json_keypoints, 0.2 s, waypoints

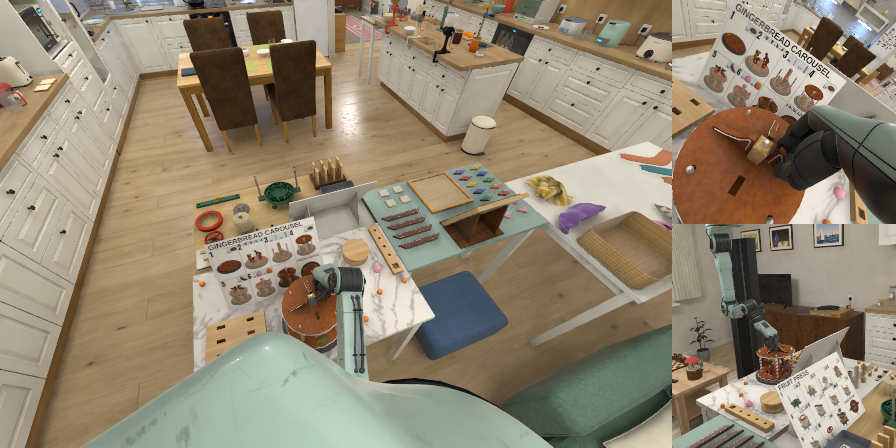R 272 406 189, -11 -8 -99, 21 97 -10, 4, tips 19 44 148, 31 67 149, 10 66 150, -13 52 68. Base. Head 54 50. Camera 76 62 1038, 38 52 -77, 81 -59 0
{"arm": {"points": [285.0, 415.5, 307.6, 269.3, 394.2, 190.0, 274.4, 417.4, 187.5], "thumb": [19.4, 43.6, 148.2], "index": [30.8, 66.9, 149.5], "middle": [9.6, 66.4, 150.5], "ring": [-13.4, 51.6, 67.7]}, "base": [0.0, 0.0, 0.000], "head": [0.938, 0.873]}

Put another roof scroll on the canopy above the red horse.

{"arm": {"points": [271.8, 407.9, 304.0, 265.9, 394.3, 184.5, 270.4, 413.7, 183.8], "thumb": [21.9, 70.7, 137.3], "index": [27.9, 53.2, 143.8], "middle": [7.3, 52.1, 142.3], "ring": [-13.4, 51.7, 67.7]}, "base": [-0.2, 0.0, 0.000]}
